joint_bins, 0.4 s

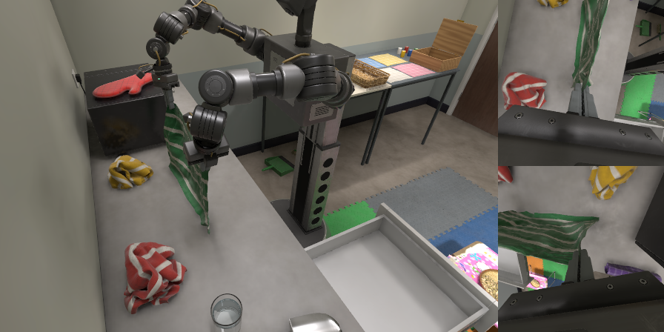R joints 121 5 -113 70 -69 41 138, 600 -48 1208, 0 21 -98, 36 -91 -19, 2. L joints 126 37 -133 68 -68 55 -147, 600 363 1207, 0 -42 -91, -100 0 1, 2. Torso joints 807. Camera 766 1016 1739, -33 -70 -63, -90 43 0

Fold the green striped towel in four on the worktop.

122 145 148 173 129 103 155 0 131 155 145 172 129 102 149 0 128
